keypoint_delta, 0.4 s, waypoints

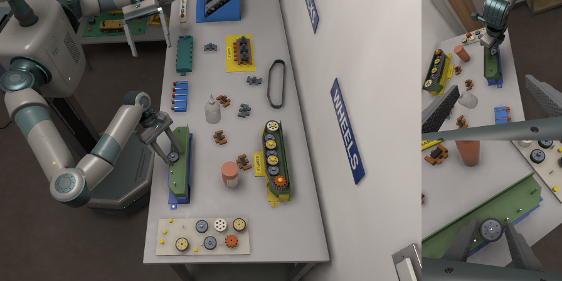R -207 1026 598, 34 89 -30, -66 0 -75, 54. L -271 791 926, 19 66 -73, -97 22 -6, 128. Base. Camera 1122, -5 84 54, 100 6 0

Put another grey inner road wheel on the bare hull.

R511458474500500500499500500 L500500500500500501500500501
